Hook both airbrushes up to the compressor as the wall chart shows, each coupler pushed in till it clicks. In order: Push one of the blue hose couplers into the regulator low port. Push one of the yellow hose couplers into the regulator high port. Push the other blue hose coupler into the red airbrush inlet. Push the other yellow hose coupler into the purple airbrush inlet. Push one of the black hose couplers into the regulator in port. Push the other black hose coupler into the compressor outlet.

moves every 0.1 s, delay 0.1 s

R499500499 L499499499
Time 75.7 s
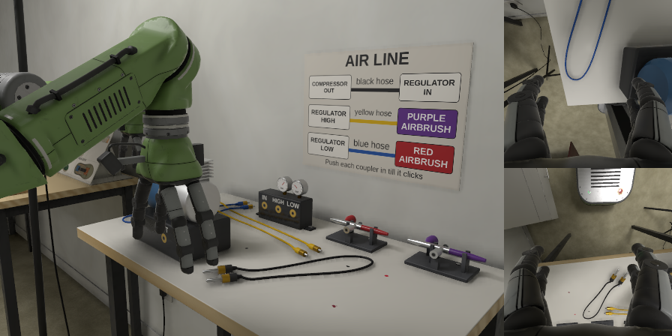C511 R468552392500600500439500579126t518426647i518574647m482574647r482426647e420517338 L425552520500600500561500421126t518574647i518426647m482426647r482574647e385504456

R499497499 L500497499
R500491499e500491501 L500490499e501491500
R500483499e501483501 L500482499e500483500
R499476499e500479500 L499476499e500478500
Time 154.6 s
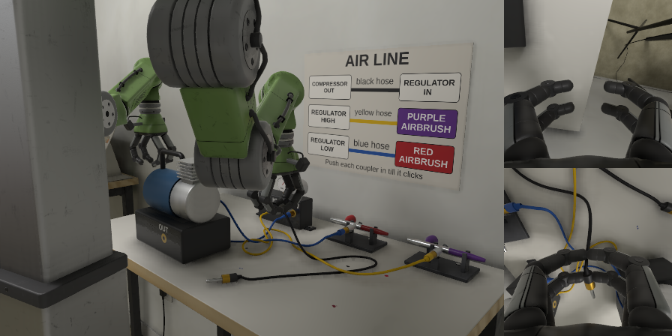C511 R511566475498600504411500454000t518493630i518506630m482512629r482487629e492522400 L427555547500600500419500559040t519528630i518472631m482472631r482528631e411513474

R498496531501531499500
R492499530501531498500
R487501530501531498500
R482503529502531497500i500474479
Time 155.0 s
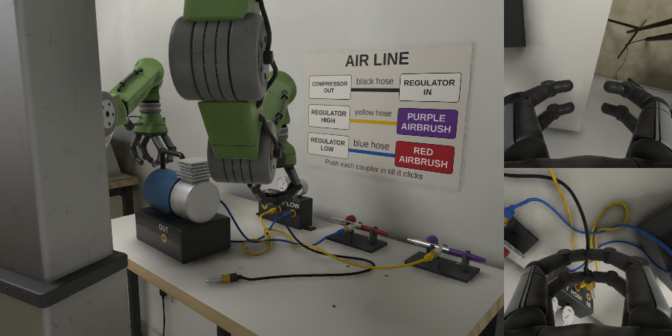C511 R509565489502600505400502500000t518493630i518506630m482512629r482487629e493523412 L427555547500600500419500559040t519528630i518472631m482472631r482528631e411513474

R478506527502531496500
R476510525501531496500
R477513524500531496500
R478516523499531496500m500476483
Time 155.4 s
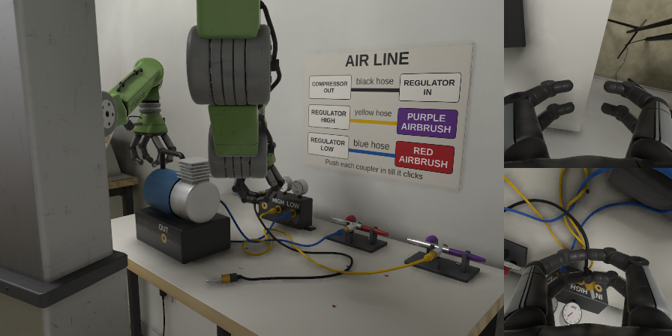C511 R499570501511599502411509545000t518493630i518506630m482512629r482487629e491523424 L427555547500600500419500559040t519528630i518472631m482472631r482528631e411513474

R480519521499530496500
R483519518499527497500
R486517514499523498500
R490513509500517499500
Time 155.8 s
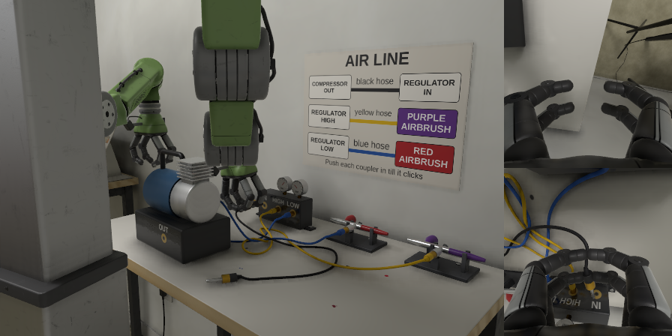C511 R492577509515599494434515574000t518493630i518505630m482512629r482487629e488521434 L427555547500600500419500559040t519528630i518472631m482472631r482528631e411513474

R495508505500511499500
R498503501
hold
hold
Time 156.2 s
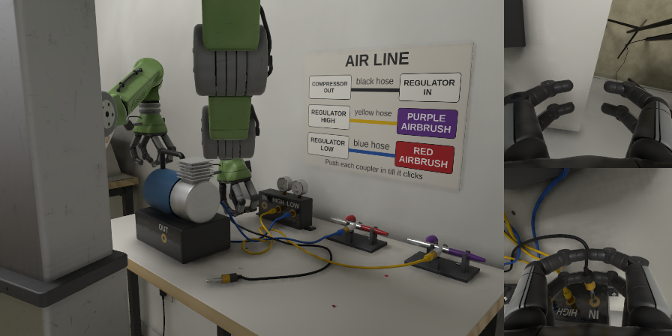C511 R490581511516598491446516582000t518493630i518505630m482512629r482487629e486519439 L427555547500600500419500559040t519528630i518472631m482472631r482528631e411513474

hold
R503499502500501501500
R505498505500501502500
R506499505500500502500
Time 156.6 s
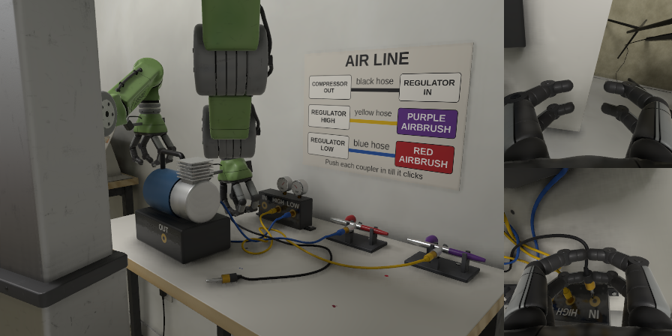C511 R491580512515598491446516583000t518493630i518505630m482512629r482487629e487519440 L427555547500600500419500559040t519528630i518472631m482472631r482528631e411513474

R505501502
R504501500
R503500501
R503500502
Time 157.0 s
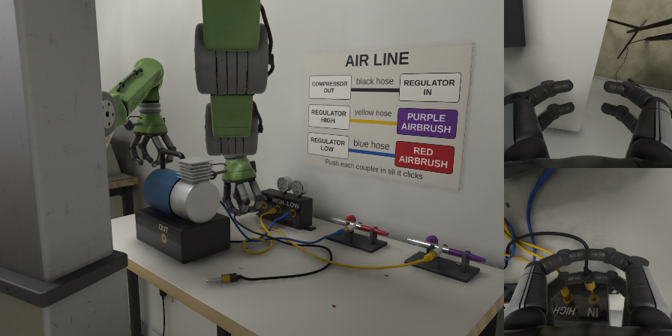C511 R493581514513599491446515583000t518493630i518505630m482512629r482487629e488517442 L427555547500600500419500559040t519528630i518472631m482472631r482528631e411513474

R504500502
R505499503
R506499504
R507499504
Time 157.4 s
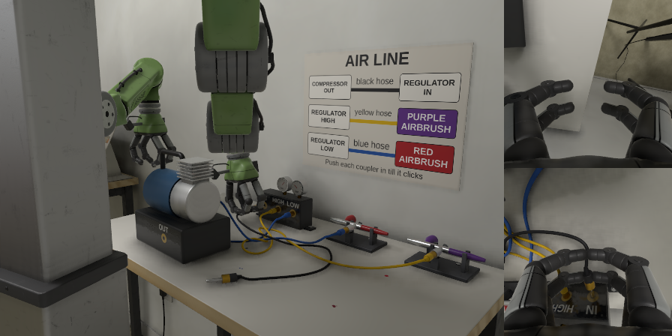C511 R495581516513599491446515583000t518493630i518505630m482512629r482487629e488516444 L427555547500600500419500559040t519528630i518472631m482472631r482528631e411513474

R506499504
R507498505r500525483
R508497507
R508498506
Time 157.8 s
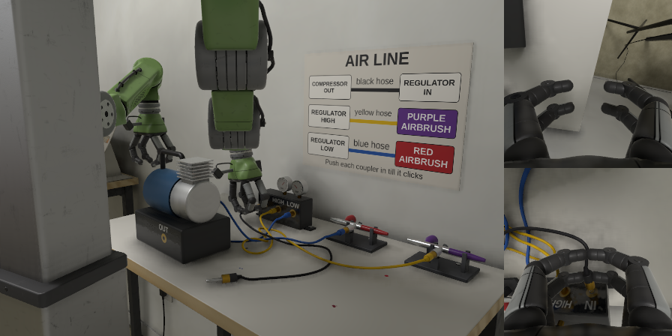C511 R497581517513599490446515582000t518493630i518505630m482512629r482487629e489515446 L427554546500600500419500559040t519528630i518472631m482472631r482528631e411513474

R509497507
R510497508
R511497509
R508498506
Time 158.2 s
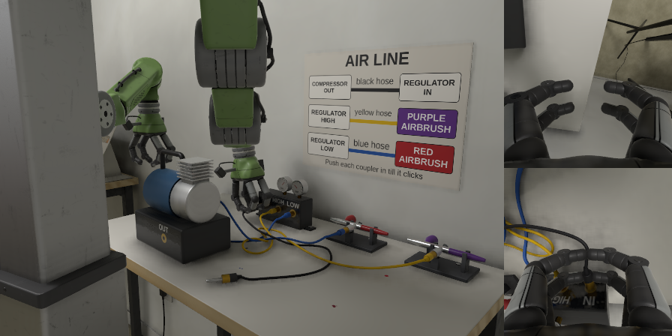C511 R499581519513599490446515582000t518493630i518505630m482512629r482487629e490513448 L427554546500600500419500559040t519528630i518472631m482472631r482528631e411513474

hold
hold
R502498500
R500500498500500500500
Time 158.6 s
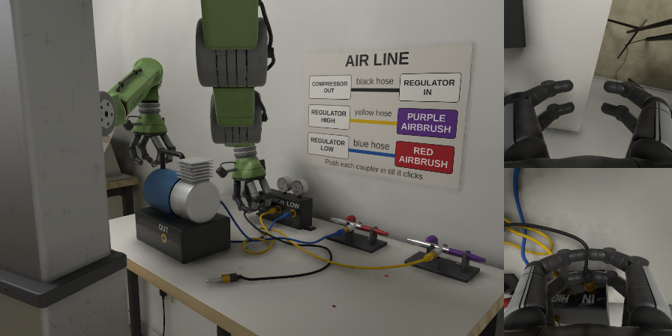C511 R499581519513599491446515582000t518493630i518505630m482512629r482487629e490513448 L427554546500600500419500559040t519528630i518472631m482472631r482528631e411513474

R500500498t500511491i500482486m500482489r500519489
Rt500498497i500499496m500496497r500506497
Rt500489500i500512500m500506501r500496501
Rt500488501i500514501m500507502r500494502
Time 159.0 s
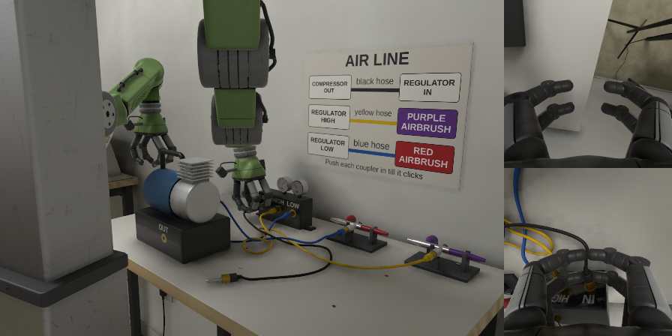C511 R499581519513599491446515582003t518489629i518508629m482514629r482485629e490514448 L427555547500600500419500559040t519528630i518472631m482472631r482528631e411513474

Rt500490502i500514502m500507502r500494502
Rt500497501i500506501m500504501
Ri500501500m500501500r500499500
hold
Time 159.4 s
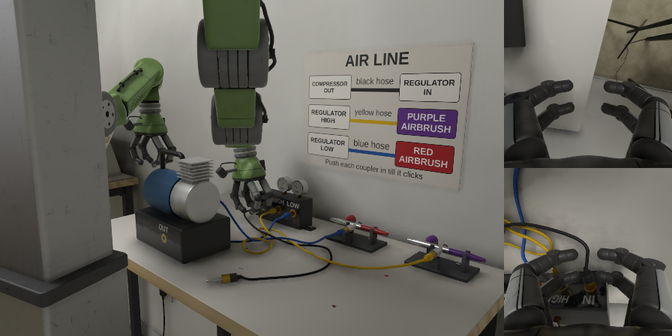C511 R499581519513599490446516582024t518480631i518520631m482520631r482480631e490514448 L427555547500600500419500559040t519528630i518472631m482472631r482528631e411513474

Rr500501500
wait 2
R498490499
R497481498500498500500t500497500i500503500m500503500r500497500
R498478491501493501500t500492500i500508500m500508500r500491500
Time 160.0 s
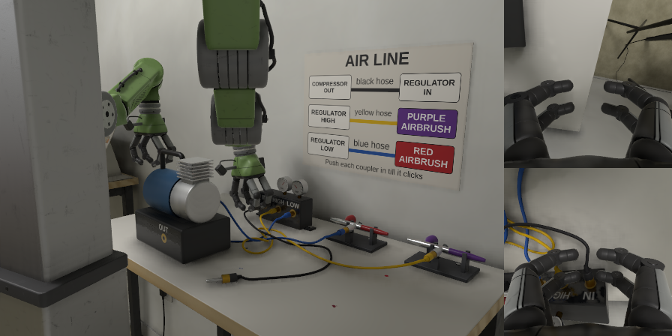C511 R498577519514599491445515582024t518480631i518520631m482520631r482481631e490514447 L427555547500600500419500559040t519528630i518472631m482472631r482528631e411513474

R501480483501488502500t500492500i500508500m500508500
R508484472502481503500e505512470
R516488464502476504500
R525492457502473505500
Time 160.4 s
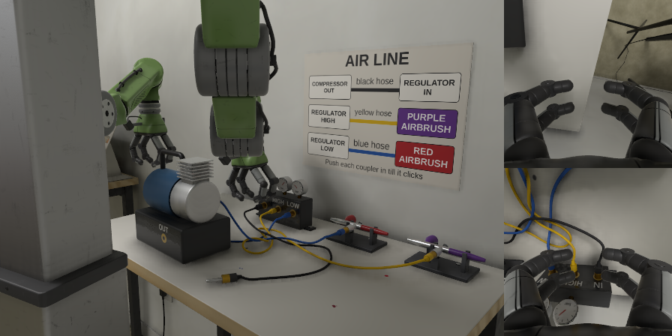C511 R501570509511599498424510565039t518472631i518527631m482528631r482472631e491519433 L427554547500600500419500559040t519528630i518472631m482472631r482528631e411512474

R530495453501472505500
R531497451500472505500
R529499450500472504500
R525501449499471503500
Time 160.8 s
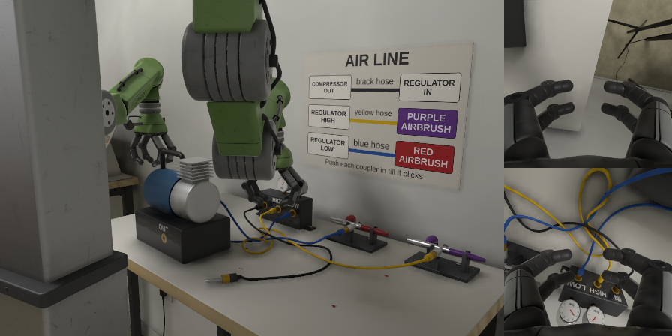C511 R512568491504600503406503533040t518472631i518528631m482528631r482472631e494523418 L427555547500600500419500559040t519528630i518472631m482472631r482528631e411512474

R521503447498471502500
R516505447498472501500
R512506449498473500500
R509506456498477499500
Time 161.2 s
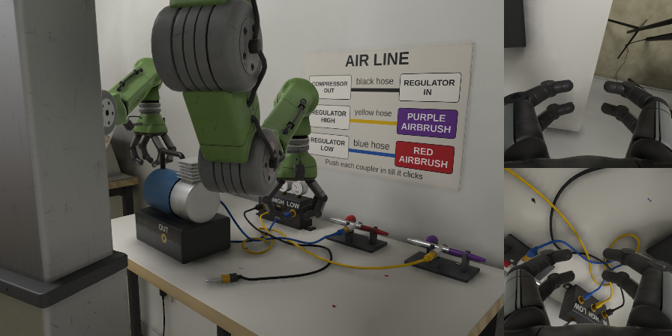C511 R520570468500600503400500490040t518472631i518528631m482528631r482472631e492524399 L427555547500600500419500559040t519528630i518472631m482472631r482528631e411512474

R506506464498481499500
R504505474498487500500
R503503484498492499500
R501501492499495499500
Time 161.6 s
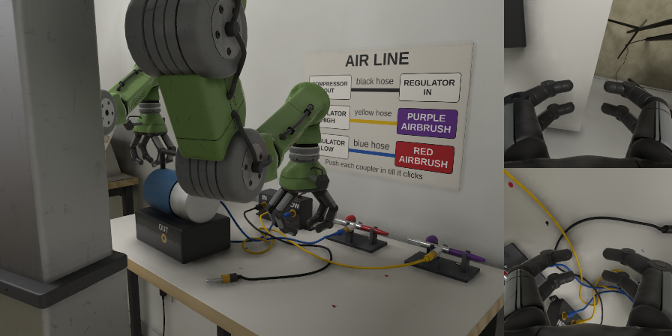C511 R523572455499600501406500466040t518472631i518528631m482528631r482472631e487523388 L427554546500600500419500559040t519528630i518472631m482472631r482528631e411512474

hold
hold
hold
B496502501
B486509501
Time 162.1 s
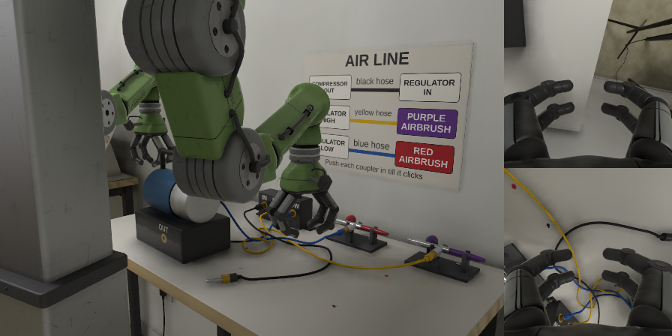C511 R523572454500600500407500463040t518472631i518528631m482528631r482472631e486523387 L427555547500600500419500559040t519528630i518472631m482472631r482528631e410512474

B473517501
B465523501
B464523502
B471519502
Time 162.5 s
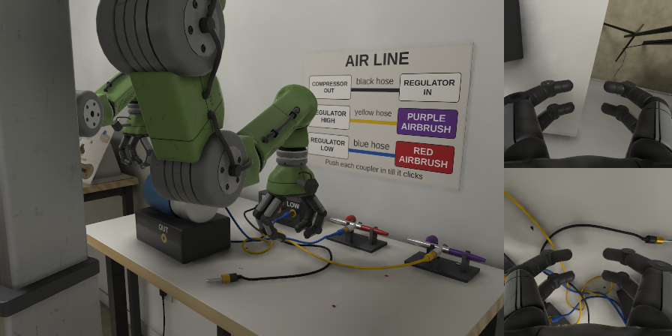C511 R510572447500600500407500463040t518472631i518528631m482528631r482472631e471523379 L415554540499600500419500558040t519528630i518472631m482472631r482528631e396512465

B484510501
hold
hold
hold
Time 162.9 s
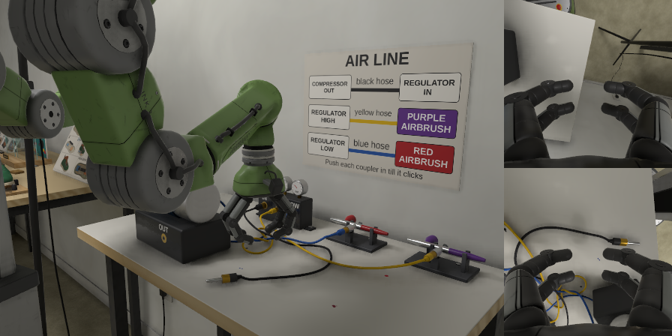C511 R502571443501600501407501463040t518472631i518528631m482528631r482472631e467523378 L406554536501600500419500558040t519528630i518472631m482472631r482528631e392512464

hold
hold
hold
hold
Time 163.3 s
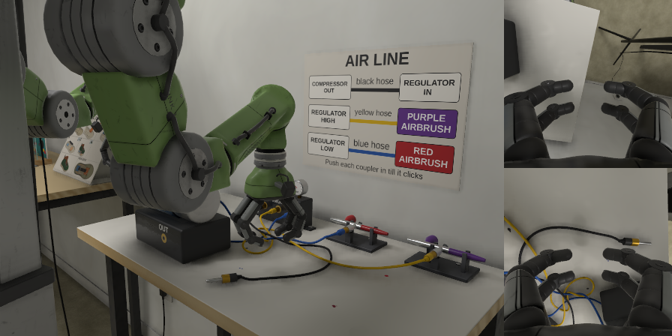C511 R504572444500600500407500463040t518472631i518528631m482528631r482472631e467523377 L408554537500600500419500558040t519528630i518472631m482472631r482528631e392512463

hold
hold
R501501499500496500500
R498500496500491500500
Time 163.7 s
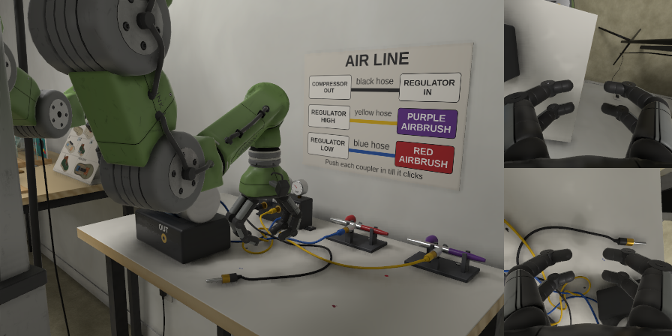C511 R504572444500600500408500462040t518472631i518528631m482528631r482472631e467523377 L408555537500600500419500558040t519528630i518472631m482472631r482528631e392512464

R495500494501485500500
R493500493501479500500
R492501493501475500500
R492502494501473500500
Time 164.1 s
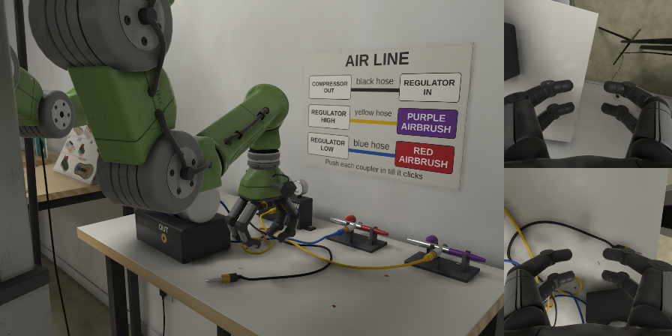C511 R501572442500600501421501439040t518472631i518528631m482528631r482472631e466522374 L408554536500600500419500558040t519528630i518472631m482472631r482528631e392512464

R493503494500472500500
R493503494500471501500
R494503494500471501500
R493504494500472501500
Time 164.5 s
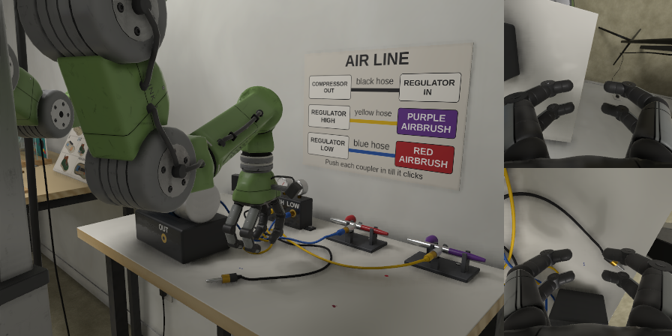C511 R498574440499600501454500411040t518472631i518528631m482528631r482472631e464521371 L408555537500600500419500558040t519528630i518472631m482472631r482528631e392512464

R493504494500472501500
R493504494500472501500
R494504496500475501500
R495504497500479500500
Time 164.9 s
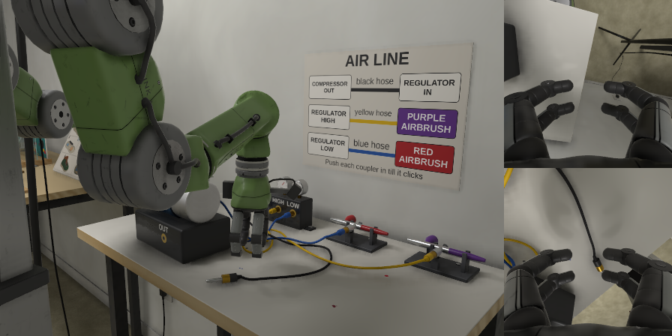C511 R495575438497600500495500400040t518472631i518528631m482528631r482472631e464519369 L408554536500600500419500558040t519528630i518472631m482472631r482528631e392512464

R497503497500484500500
R498502497500490500500
R499500498500495500500
hold
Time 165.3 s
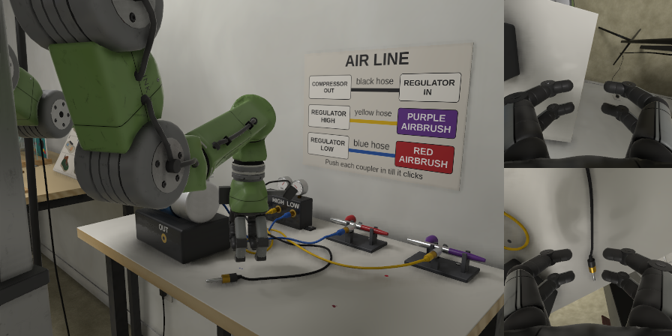C511 R494577437497600499516499401040t518472631i518528631m482528631r482472631e464519368 L408555537500600500419500558040t519528630i518472631m482472631r482528631e392512464

hold
hold
R498506498501497500500t500507500i500495500m500495500r500505500
R496513497501494500500
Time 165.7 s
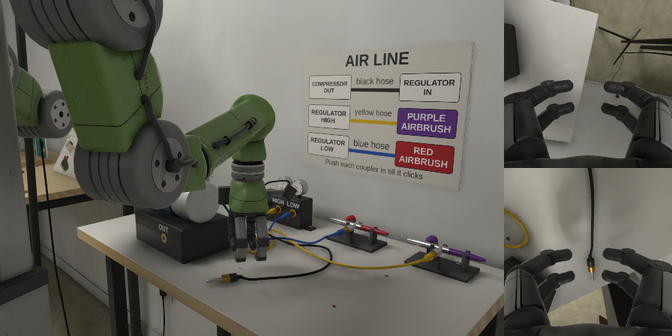C511 R494578437497600499519500402037t518473631i518527631m482527631r482473631e463519367 L408555536500600500419500558040t519528630i518472631m482472631r482528631e392512464

R495516496500494500500i500495500m500495500r500505500
R495516496501494500500t500500499i500497499m500497499r500503499
R497515497501496500500t500504497i500490495m500489495r500511495
R499513498t500501500i500499500m500498500r500502500
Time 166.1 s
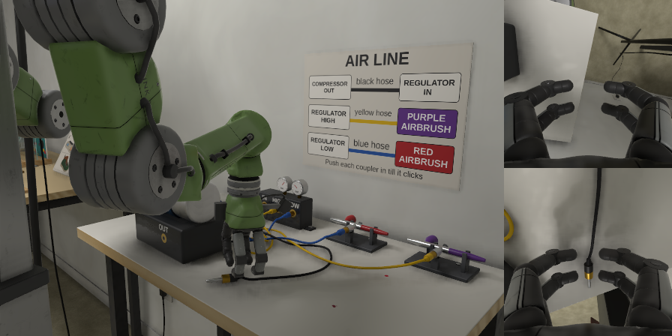C511 R492585436497600500527500404025t518479630i518520629m482520629r482480629e463520365 L408555536500600500419500558040t519528630i518472631m482472631r482528631e392512464

R499511499t500502499i500493498m500493498r500507498
R499509499t500498501i500504502m500504502r500496502
R500505499t500499501i500503502
hold
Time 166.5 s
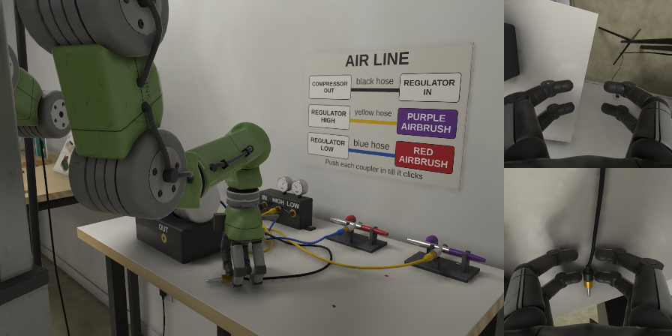C511 R492589436497600500527500404022t518480630i518518629m482518629r482482629e463521365 L408555536500600500419500558040t519528630i518472631m482472631r482528631e392512464

Rr500498501
R500500499t500504501i500498501m500498501r500502501
Rt500506500i500496500m500496500r500505500
Ri500495500m500495500
Rt500503500i500495500m500495500r500505500
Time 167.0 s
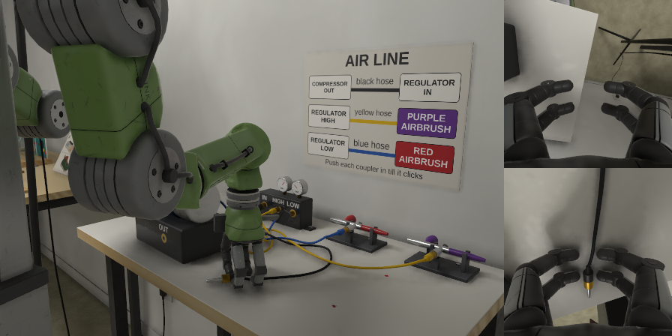C511 R492589436498600500527500404017t518484630i518517630m482518631r482482631e463521365 L408555536500600500419500558040t519528630i518472631m482472631r482528631e392512464

Rt500502500i500496500m500495500r500505500
Rt500502500i500496500m500495500r500505500
Rt500503501i500496501m500500499r500500499
Rt500503500i500496500m500501499r500499499
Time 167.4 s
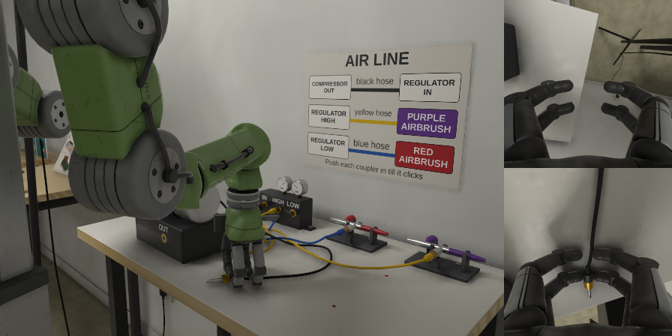C511 R492589436498600500527500404010t518487630i518513630m482514631r482486631e463521365 L408555536500600500419500558040t519528630i518472631m482472631r482528631e392512464

Rt500504500i500495500
Rt500504500i500495500
Ri500495500
Rt500503500i500495500
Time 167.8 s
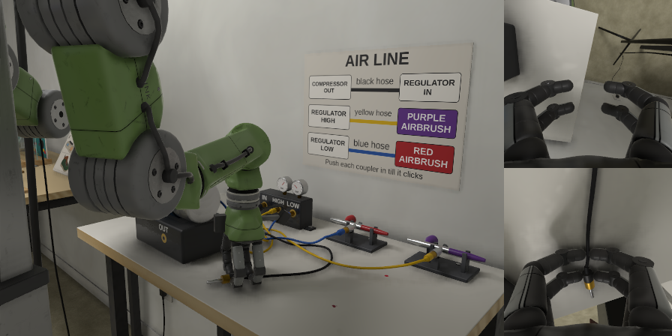C511 R492589436498600500527500404001t518491630i518508630m482515630r482484630e463521365 L408555536500600500419500558040t519528630i518472631m482472631r482528631e392512464

Rt500503500i500495500
Rt500504500i500495500
Rt500502498i500494497m500495498r500505498
Rt500510493i500484489m500485492r500516492
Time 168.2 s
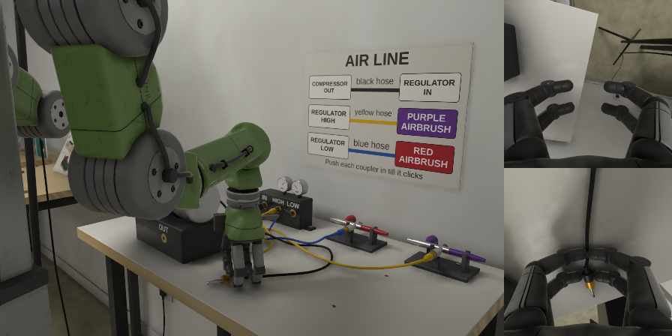C511 R492588436498600500527500404000t518492632i518507632m482515630r482484630e463521365 L408555536500600500419500558040t519528630i518472631m482472631r482528631e392512464

Rt500516487i500475480m500476485r500524485
Rt500518485i500473477m500475482r500525482
R500500499t500518486i500473478m500476483
R500495499m500476483
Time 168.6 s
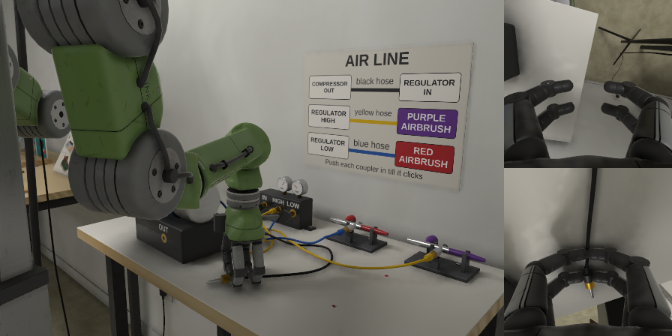C511 R492589436498600500527500404000t518492631i518506631m482512629r482487629e463521365 L408555537500600500419500558040t519528630i518472631m482472631r482528631e392512464

R500490499
R500483499r500525483
R500479499
R500481499500499500500
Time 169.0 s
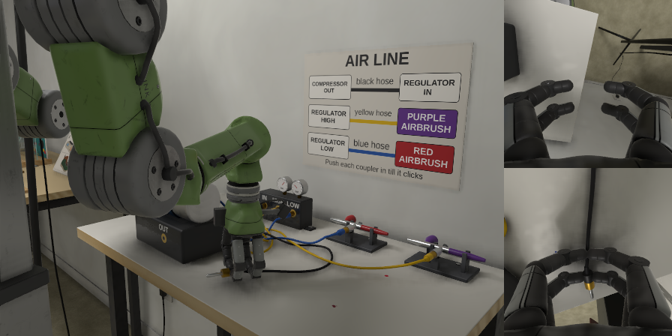C511 R492583436498600500527501404000t518493631i518506631m482512629r482487629e463520365 L408555536500600500419500558040t519528630i518472631m482472631r482528631e392512464

R499485500
hold
R500497499
hold
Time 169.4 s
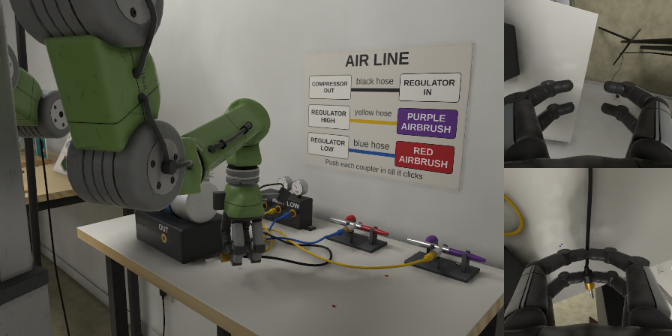C511 R492578436498600500528501404000t518493631i518506631m482512629r482487629e463519365 L408555536500600500419500558040t519528630i518472631m482472631r482528631e392512464

hold
R496499499499505500500
R491498498499511500500
R485497498499518500500
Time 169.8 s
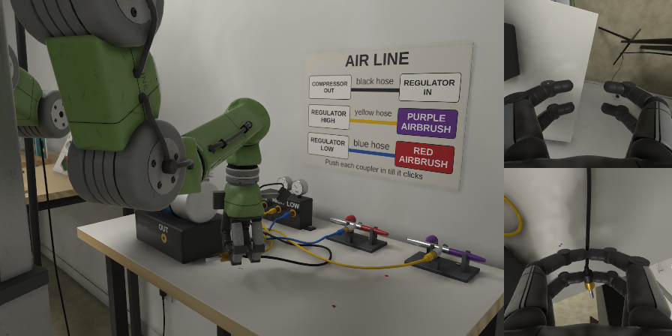C511 R491578436498600499522500403000t518493631i518506631m482512629r482487629e463519364 L408555536500600500419500558040t519528630i518472631m482472631r482528631e392512464

R479497497499524501500
R475496496499529501500
R473495497499531500500
R472495497499532501500
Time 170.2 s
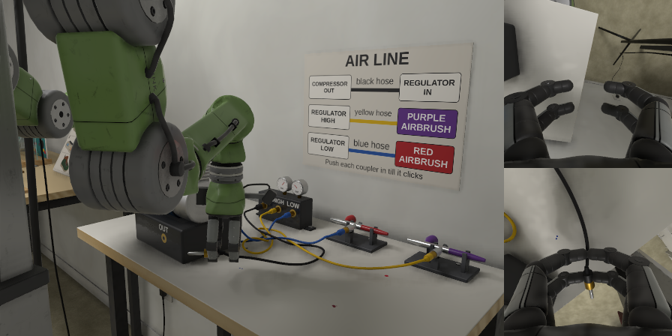C511 R481576435497600499484498401000t518493631i518506631m482512629r482487629e466519360 L408555536500600500419500558040t519528630i518472631m482472631r482528631e392512464

R472496498499533501500
R473497499499533501500
R473497500499533502500
R472498501499533502500
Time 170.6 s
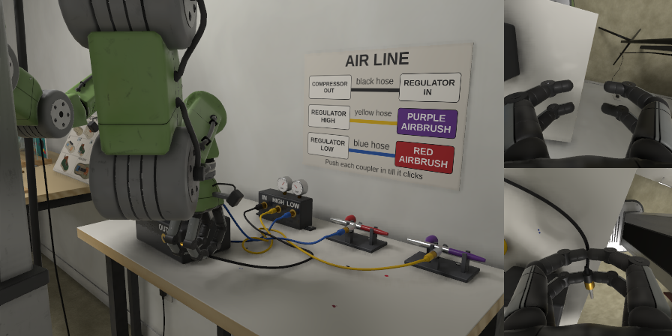C511 R469575434496600499439497421000t518493631i518506631m482512629r482487629e472521358 L408555536500600500419500558040t519528630i518472631m482472631r482528631e392512464

R472498503500532501500
R473499505500532501500
R473499507500533502500
R473500509500533501500
